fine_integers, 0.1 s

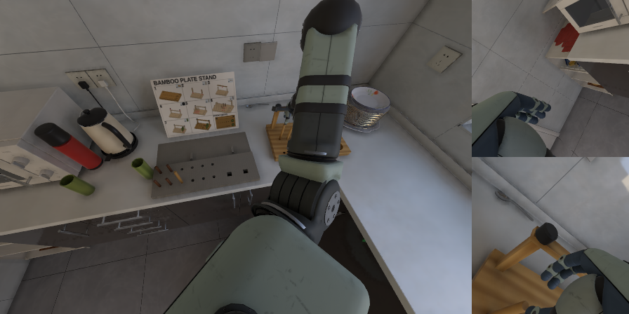R 301 -641 969, 0 0 -100, 47 -88 0, 33, tips 12 17 104, 20 62 105, 5 62 105, -9 34 55. L 410 456 1155, 1 0 -100, -82 -58 -1, 81, tips 13 10 103, 18 -89 104, 3 -89 105, -11 -90 102. Base. Head -48 56. Camera 100 -53 1501, 37 -41 -83, -74 -67 0
30112,-64095,96876,30457,7585,-50,3276,1235,1659,10447,1981,6229,10536,496,6159,10483,-873,3381,5493,41032,45556,115461,-27864,14406,-55,8060,1265,1029,10332,1774,-8899,10427,333,-8948,10526,-1055,-9013,10209,0,0,0,-8372,9856

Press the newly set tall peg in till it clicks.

30605,-65060,97060,30478,7581,-60,3261,1261,1689,10447,1979,6237,10534,492,6166,10480,-874,3345,5469,41073,45476,115477,-27861,14406,-47,8060,1263,1028,10332,1776,-8899,10427,333,-8948,10526,-1057,-9013,10209,4,6,2,-8347,9856
